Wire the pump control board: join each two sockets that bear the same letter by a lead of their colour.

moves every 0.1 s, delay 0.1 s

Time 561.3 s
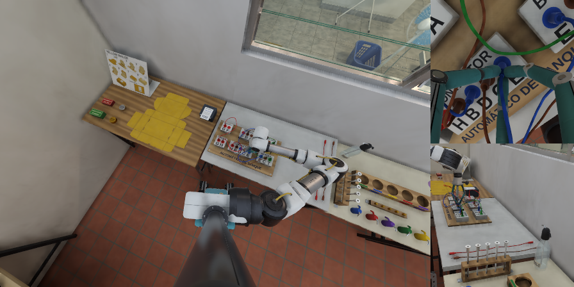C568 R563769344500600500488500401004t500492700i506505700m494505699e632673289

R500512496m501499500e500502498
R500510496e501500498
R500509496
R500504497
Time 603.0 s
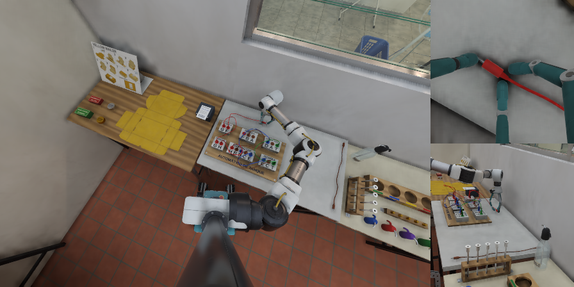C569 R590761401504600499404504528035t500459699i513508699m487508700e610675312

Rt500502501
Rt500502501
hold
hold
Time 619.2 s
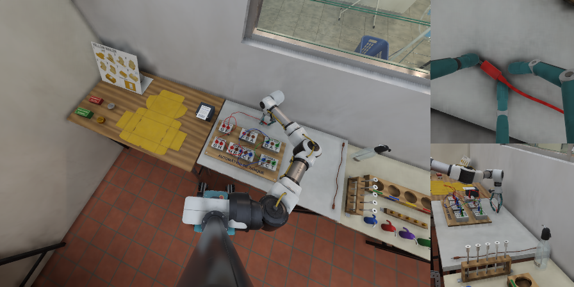C569 R592761400504600498412504547035t500460700i513508700m487508699e610676312

R500495502500509500500i500499499
R500493502500509500500t500500499
R499492501t500499499
R499493500501503500500t500498498i500501500
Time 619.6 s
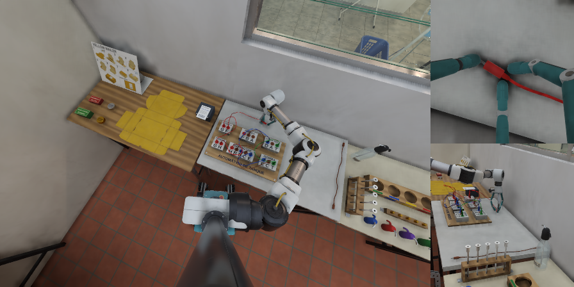C569 R592760400503600497416504554033t500461700i513507699m487508699e609676312

Rt500498500i500501501
Rt500499500
R499498499500500500500
Rt500501500
hold
R499497499
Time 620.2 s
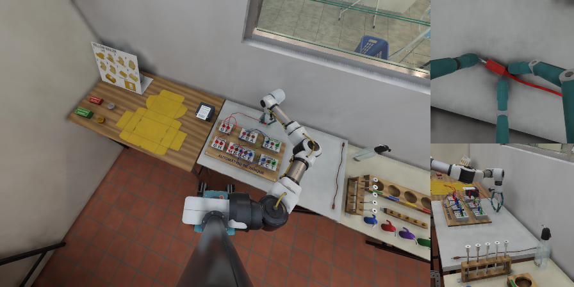C569 R592759401503600498417504555035t500460699i513508700m487508699e610676312

Re500500502
R499496499e502503502
Re504508502
Re505513502
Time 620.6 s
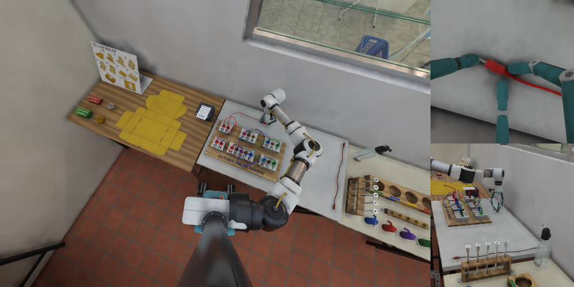C568 R592758400503600498417504555034t500460699i513508700m487508699e610674312

R499497499e506515502
Re506515502
R499498499e505515502
R499498499e503513502
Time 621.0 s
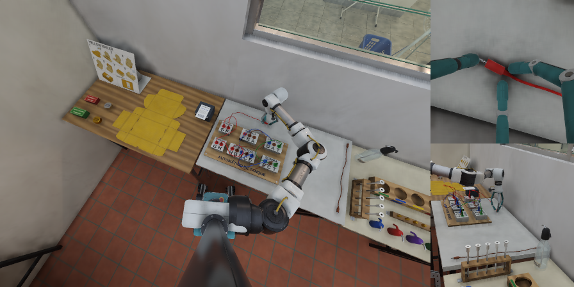C569 R592750396503600498417504555034t500460699i513508700m487508699e612671307

R499499499e501510502
R499498499
hold
hold
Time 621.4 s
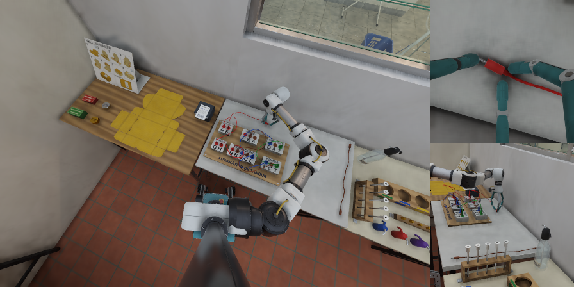C569 R591747393503600498417504555034t500460699i513508700m487508699e613670305

hold
R497501499500499500500
R496503499500498500500
R496505499
R498504499
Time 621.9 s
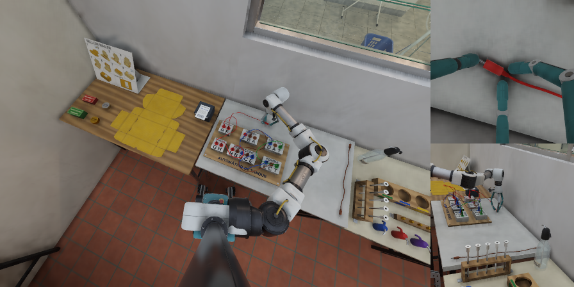C569 R591748393503600498416504554034t500460699i513508700m487508699e613671305

hold
R499500499t500500501
hold
hold
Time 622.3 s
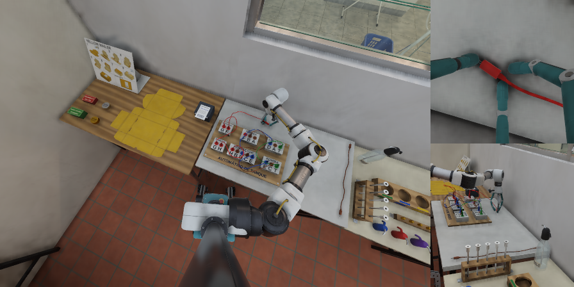C569 R591749393503600498416504554035t500459700i513508700m487508699e613671305

Rt500501500
Rt500502500
Rt500502499
hold
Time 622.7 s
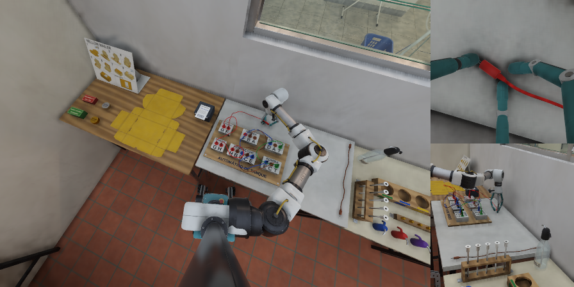C569 R591749393503600498416504554034t500460700i513508700m487508699e613671305

Rt500500499
Rt500499499
Rt500498500
hold
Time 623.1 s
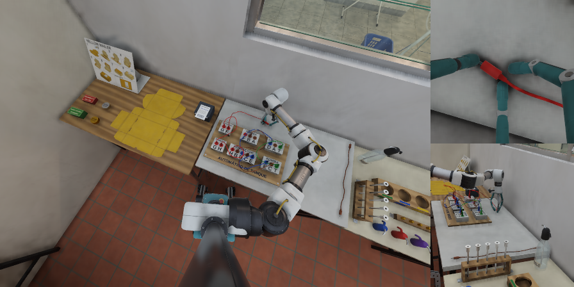C569 R591749393503600498416504554034t500460699i513508700m487508699e613671305

Rt500499501
Rt500501501
Rt500502502i497498501m503498501
Rt500503501
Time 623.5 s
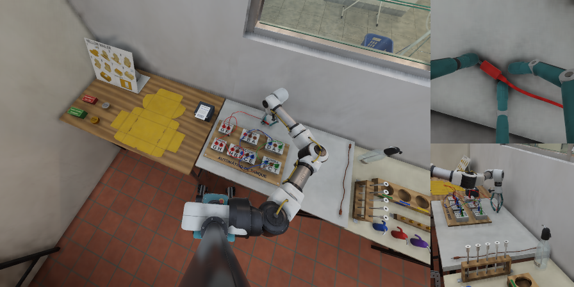C569 R591749393503600498416504554035t500459700i513508700m487508699e613671305

hold
Rt500501499i497497501m504497500
Rt500498499i496497500m505497500
Rt500498498i495496499m504498499
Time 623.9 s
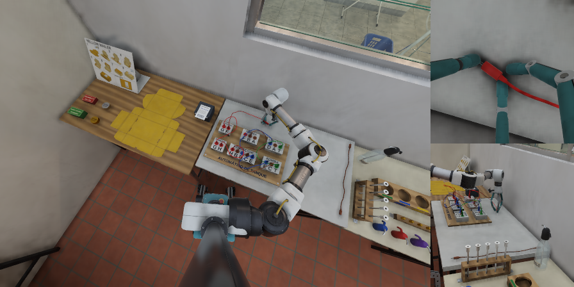C569 R591749393503600498416504554027t500461700i510506701m492505700e613671305

R499500500500500499500i493496497
Rt500500499i494497497
Rt500500501i494498498
R499498499t500501501i497500499m500499500
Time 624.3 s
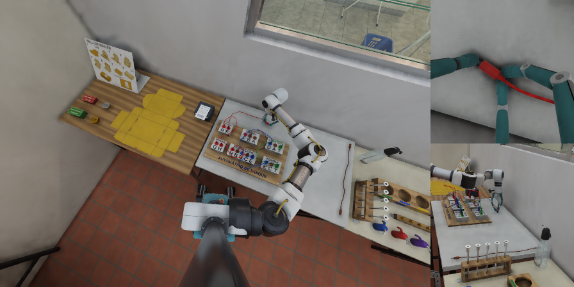C569 R591749393504600498416504554022t500459698i504502699m494503699e612672306

Rt500501501i500501500m501500500
Ri501501501m501500500
Rt500502501i501501501
Ri501501500m502499500
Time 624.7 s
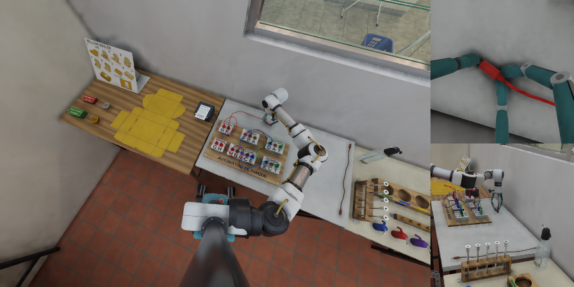C569 R591749393504600498416504554022t500460700i505502700m493504700e612672306

hold
R499498499497500496500t500501499
R499498499494500490500t500499499m501500500
R499498499491500485500t500498498
R499498499489500482500t500498499m500500499
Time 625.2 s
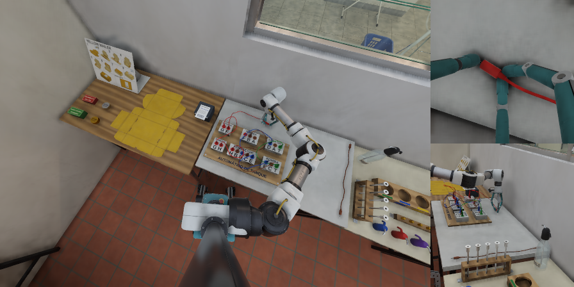C569 R591749393510599494416511553022t500460699i506503699m495503700e610671308

R499498498488500482500t500500501m499499499
R500497498488500481500t500501501
R499497498491500485500i499500500
Rm500500501
